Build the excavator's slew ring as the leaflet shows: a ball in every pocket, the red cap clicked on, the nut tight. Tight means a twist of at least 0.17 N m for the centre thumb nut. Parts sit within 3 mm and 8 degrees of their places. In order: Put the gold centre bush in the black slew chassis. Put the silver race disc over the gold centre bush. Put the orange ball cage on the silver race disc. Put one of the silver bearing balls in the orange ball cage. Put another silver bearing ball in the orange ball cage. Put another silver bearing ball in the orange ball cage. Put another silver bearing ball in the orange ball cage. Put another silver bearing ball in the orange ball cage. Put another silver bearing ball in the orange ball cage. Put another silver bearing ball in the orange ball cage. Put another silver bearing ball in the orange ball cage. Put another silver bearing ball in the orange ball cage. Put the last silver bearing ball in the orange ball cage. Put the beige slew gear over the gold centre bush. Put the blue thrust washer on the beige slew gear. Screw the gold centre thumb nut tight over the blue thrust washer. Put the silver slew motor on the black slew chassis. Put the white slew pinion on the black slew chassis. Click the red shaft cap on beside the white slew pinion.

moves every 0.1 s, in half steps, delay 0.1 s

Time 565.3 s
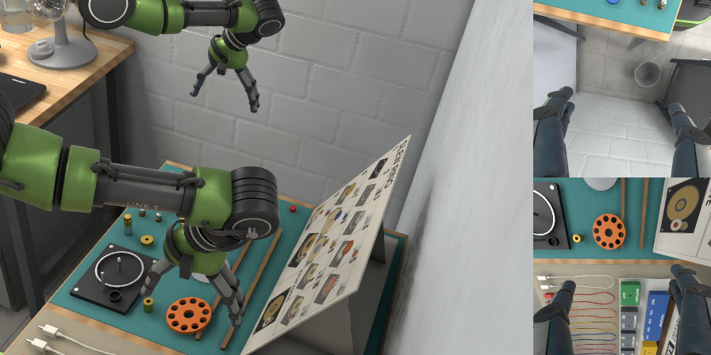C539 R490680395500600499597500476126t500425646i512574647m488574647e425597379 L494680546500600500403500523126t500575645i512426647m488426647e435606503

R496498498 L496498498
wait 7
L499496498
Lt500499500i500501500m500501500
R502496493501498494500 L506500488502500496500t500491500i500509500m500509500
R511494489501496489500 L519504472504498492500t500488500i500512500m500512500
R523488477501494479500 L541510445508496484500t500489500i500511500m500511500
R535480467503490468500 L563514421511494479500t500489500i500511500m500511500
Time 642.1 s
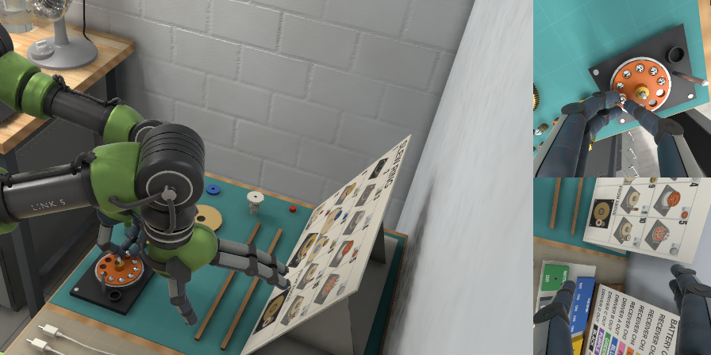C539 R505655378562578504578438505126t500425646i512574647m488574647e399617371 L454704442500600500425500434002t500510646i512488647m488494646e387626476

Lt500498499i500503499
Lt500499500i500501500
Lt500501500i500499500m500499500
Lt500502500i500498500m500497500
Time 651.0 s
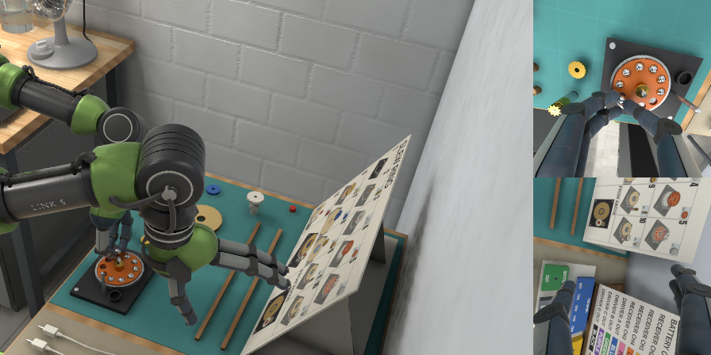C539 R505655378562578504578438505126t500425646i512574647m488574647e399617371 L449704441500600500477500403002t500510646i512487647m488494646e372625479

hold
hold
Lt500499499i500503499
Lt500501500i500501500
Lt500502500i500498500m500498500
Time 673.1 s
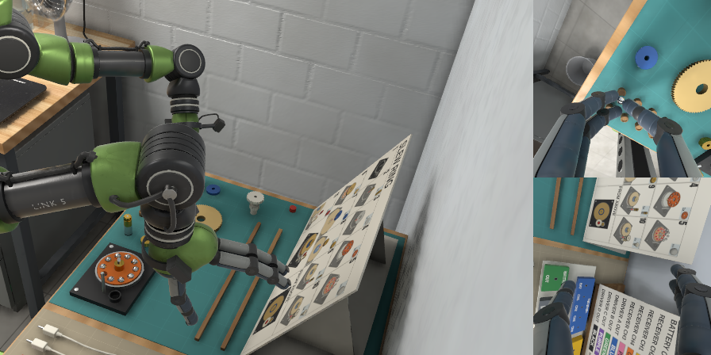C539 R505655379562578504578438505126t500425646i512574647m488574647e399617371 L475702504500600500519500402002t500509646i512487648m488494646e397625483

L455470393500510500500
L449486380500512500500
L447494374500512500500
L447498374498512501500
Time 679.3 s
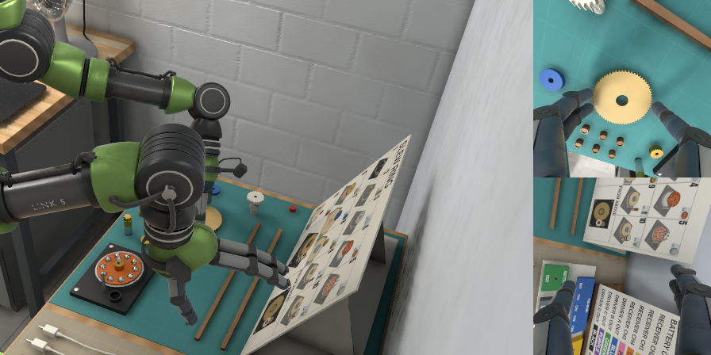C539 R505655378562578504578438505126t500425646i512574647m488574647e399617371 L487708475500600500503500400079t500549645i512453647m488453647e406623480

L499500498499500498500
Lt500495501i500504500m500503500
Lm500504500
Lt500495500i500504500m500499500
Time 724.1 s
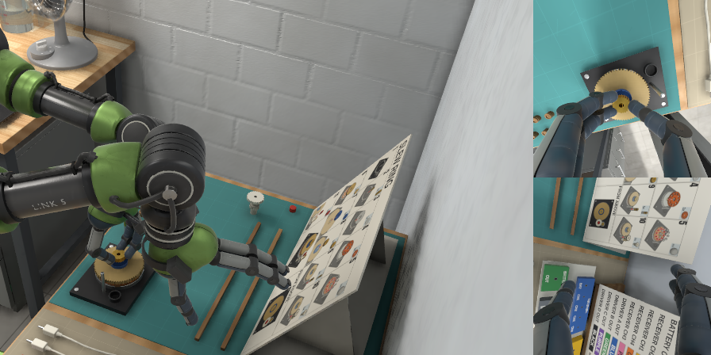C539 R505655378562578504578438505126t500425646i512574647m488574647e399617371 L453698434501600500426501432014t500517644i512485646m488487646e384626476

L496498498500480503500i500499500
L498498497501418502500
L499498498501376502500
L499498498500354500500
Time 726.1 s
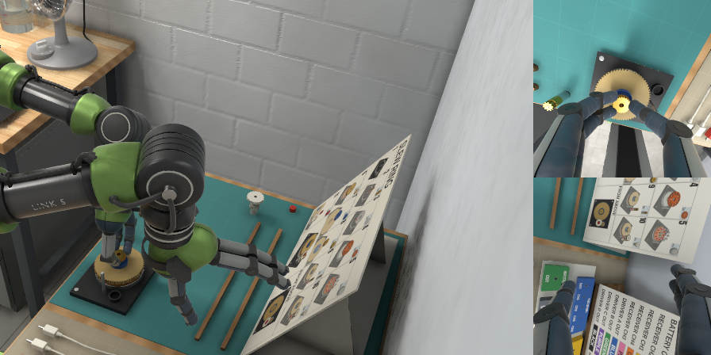C539 R505655378562578504578438505126t500425646i512574647m488574647e399617371 L453698434501600501476501403014t500517644i512486646m488486646e375625480

L494498499500634503500i500510496
L494496499500600503500t500495498i500505498m500505498
L496498498500552503500t500501500i500499500m500501500
L496498498501486502500t500502500i500499500m500499500
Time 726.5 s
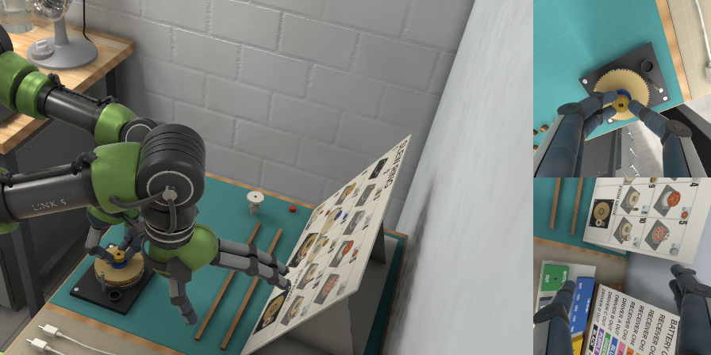C539 R505655378562578504578438505126t500425646i512574647m488574647e399617371 L453698434501600500420500440014t500517644i512485647m488486646e386626475

L499498498503424500500
L499498498503378500500
L499500498500354500500t500499500
L499500498500344500500t500498500m500502499
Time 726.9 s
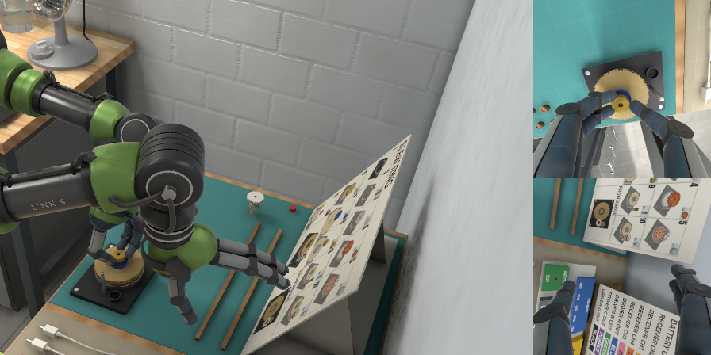C539 R504655378562578504578438505126t500425646i512574647m488574647e398617371 L453698434500600501448501414018t500519644i512484647m488483647e384626476

L498500501499342498500
L500498500499348498500m500503499
L500498500498362497500
L502498499499376496500t500501501m500501500
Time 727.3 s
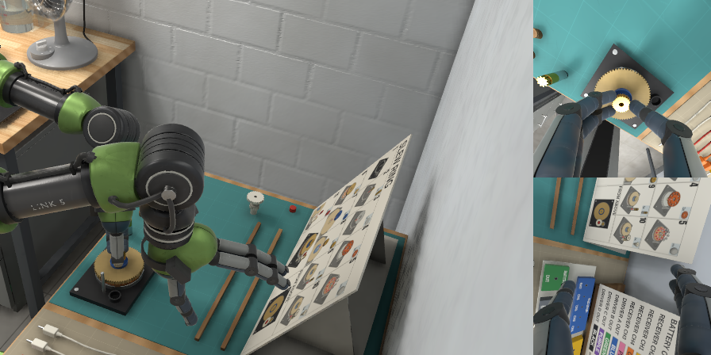C539 R505655378562578504578438505126t500425646i512574647m488574647e399617371 L453698434498600501531502405017t500518645i512484647m488485646e371625481

L503498500499402496500m500504501
L502496499499430496500t500501500
L502496499498460497500m500505500
Lt500495498i500503499m500503498
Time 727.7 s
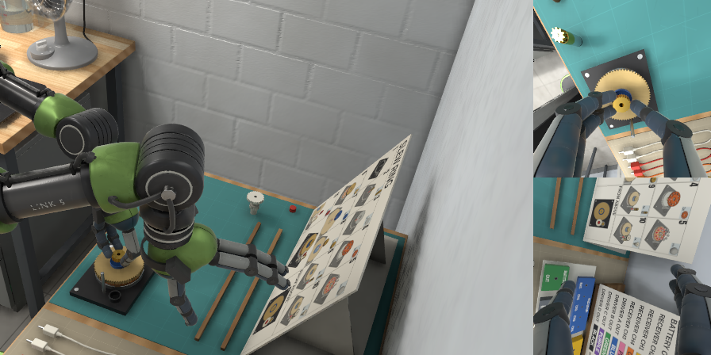C539 R505655378562578504578438505126t500425646i512574647m488574647e399617371 L453698434499600500575501434017t500519646i512484647m488486648e367624486

Lt500491497i500507498m500507496
L500498497500498497500t500487495i500510496m500511495
Lt500489496i500509497
L499498498t500493498i500507498m500509497
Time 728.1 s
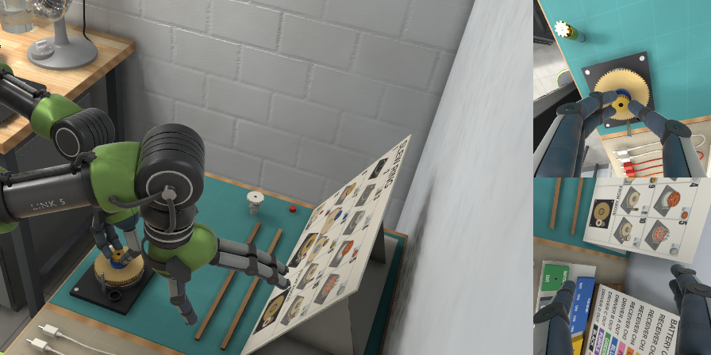C539 R505655378562578504578438505126t500425646i512574647m488574647e399617371 L453698434500600500578500438014t500516644i512485646m488485647e366624486

Lt500492497i500508497m500510496
L499498498500510500500t500490497i500510497m500511496
L497498500501540502500t500490496i500510496
L497498500501574502500
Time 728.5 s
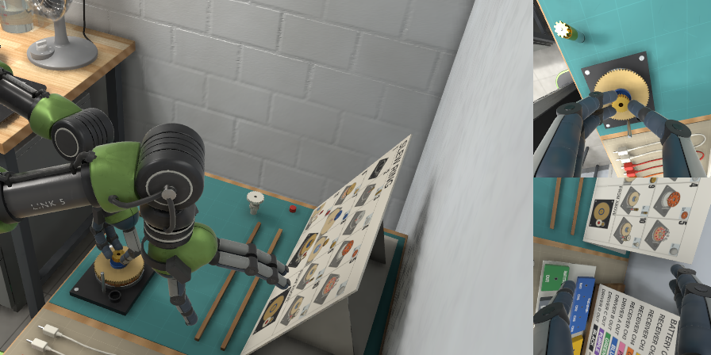C539 R505655378562578504578438505126t500425646i512574647m488574647e399617371 L453698434500600500577500436013t500516644i512485646m488486647e366623486

L496498498500606500500t500492497i500508497m500509496
L496498498499624498500t500493498i500506498m500507497
L498498497497638500500
L496498498497648500500t500491497i500507497m500507497
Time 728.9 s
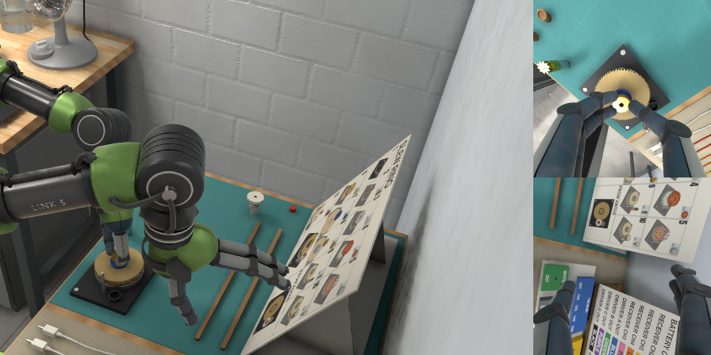C539 R505655378562578504578438505126t500425646i512574647m488574647e399617371 L453698434500600501530501405014t500517645i512485646m488486646e369624483

L496498498497650500500t500490496i500508497m500508497
L496498498498648501500t500489496i500509497m500510497
L496498498500638503500
L496498501500626503500t500492497i500508497m500508497
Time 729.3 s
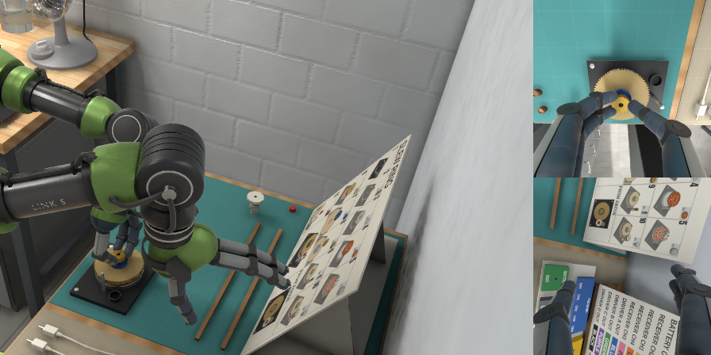C539 R505655378562578504578438505126t500425646i512574647m488574647e399617371 L453698434501600500450501413013t500516644i512485646m488486647e379626478

Lt500497499i500503499m500504499
L497498500501528502500t500501500i500499500m500500499
L499498498501458502500t500502500i500499500m500499500
L499498498502404499500
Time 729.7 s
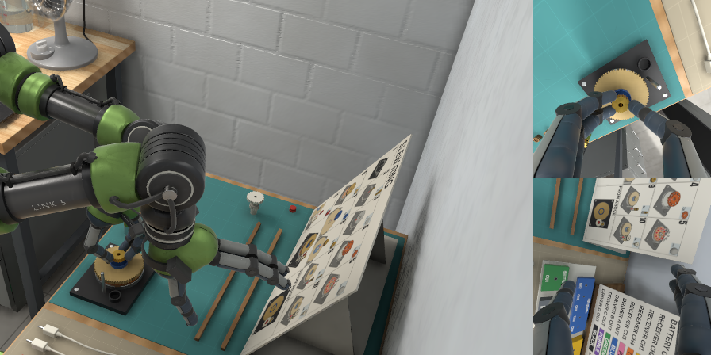C539 R505655378562578504578438505126t500425646i512574647m488574647e399617371 L453698434500600500419500441016t500517645i512484646m488484647e388626475

L499498498500366500500
L499498498500350500500m500501499
L500498500499346498500
L500498500499346498500t500498500
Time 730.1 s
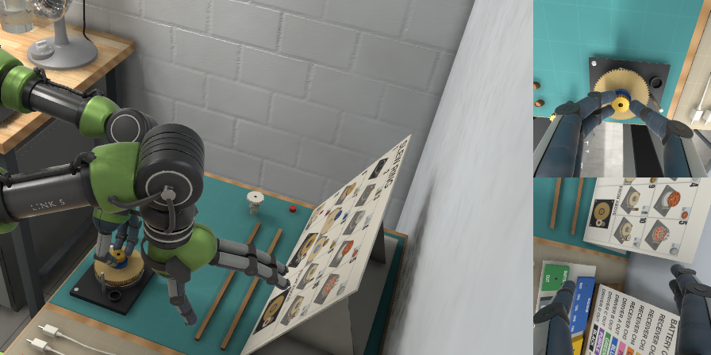C539 R504655378562578504578438505126t500425646i512574647m488574647e398617371 L453698434499600501477501403018t500518644i512483646m488483647e379626478

L500498500499356498500
L502498499498370497500
L502498499499386496500t500502501i500505500m500505500
L502498499499414496500i500500501
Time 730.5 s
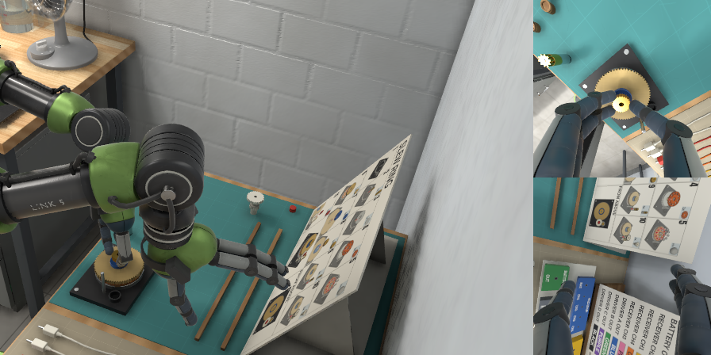C539 R504655378562578504578438505126t500425646i512574647m488574647e399617371 L453698434498600501553502415017t500518645i512483646m488484646e369624483

Li500499500
L499498498500508497500t500497499i500502499m500502499
L499498498500558497500t500492497i500507497m500506497
L499498498500598497500t500487495i500511496m500510496
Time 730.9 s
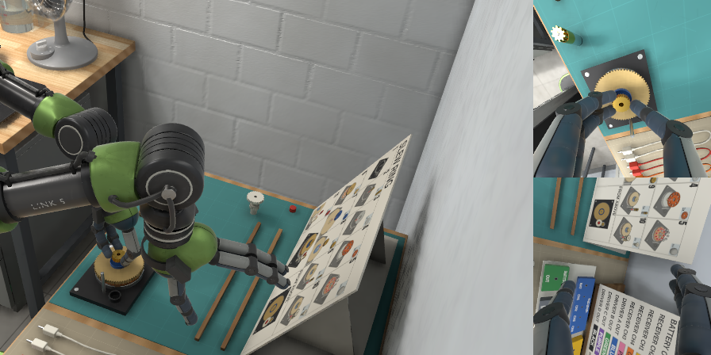C539 R505655379562578504578438505126t500425646i512574647m488574647e399617371 L453698434499600500571501429017t500519645i512484647m488485647e367624486

L498498497499620498500t500491497i500507498m500507497
L498498497497636500500t500490497i500507498
L498498497498646501500t500490496i500508497m500508497
L496496498498650501500t500489496i500509497
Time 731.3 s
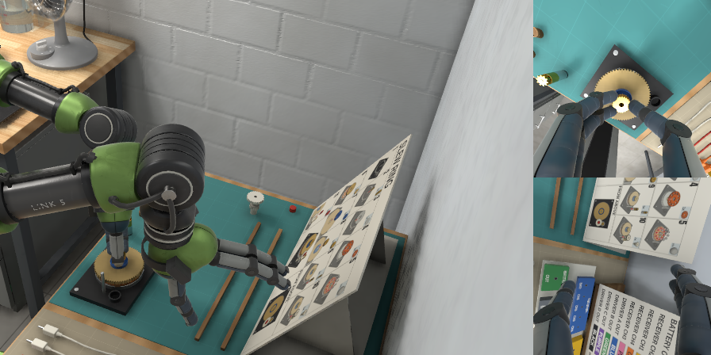C539 R505655378562578504578438505126t500425646i512574647m488574647e399617371 L453699434500600501513501401014t500517645i512485646m488486646e370625482

L497496500498648501500t500490496i500510496
L497496500498642501500m500509496
L497496500500630503500t500492497i500508497m500508497
L496496498500588503500t500496499i500503499m500503499
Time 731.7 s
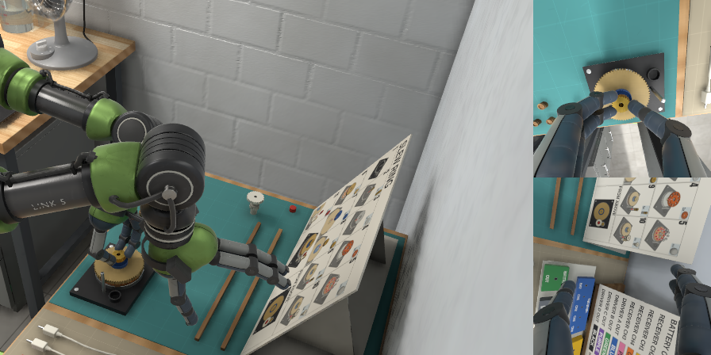C539 R505655378562578504578438505126t500425646i512574647m488574647e399617371 L453699434502600500436501423013t500516644i512486646m488486646e382626477

L496496498500534503500t500501500i500499500m500499500
L499498498501466502500t500502500i500498500m500499500
L499498498501408502500
L499498498501368502500
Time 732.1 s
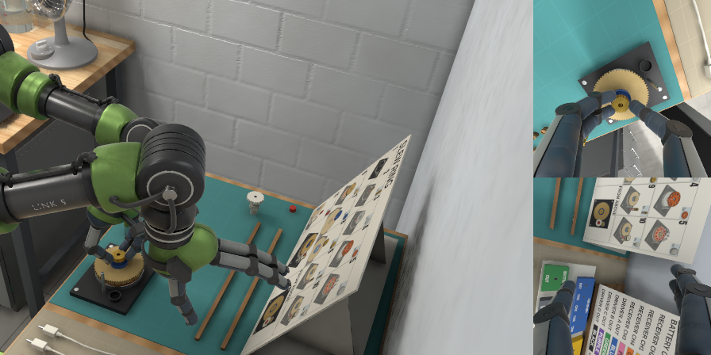C539 R505655378562578504578438505126t500425646i512574647m488574647e399617371 L453698434500600500425500434017t500518645i512483647m488483647e387626475

L499498498500350500500
L500498500500346500500
L500498500499346498500t500498500m500502499
L500498500499356498500
